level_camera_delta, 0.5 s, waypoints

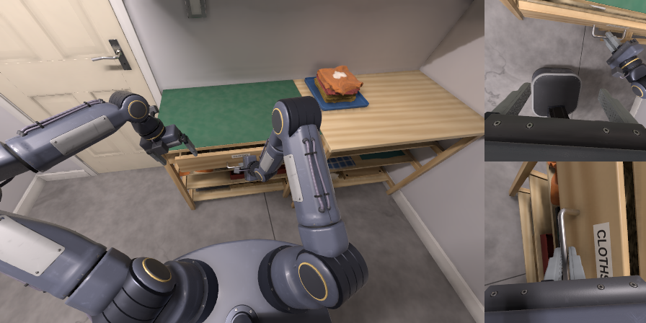R -4 748 506, -43 70 57, -10 -66 74, 10. L -218 499 376, 26 97 4, 96 -26 14, 107. Base. Head -7 54. Camera 1451, 0 81 58, 100 0 0

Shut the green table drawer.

R494500540501500500490 L500500500 B500500500
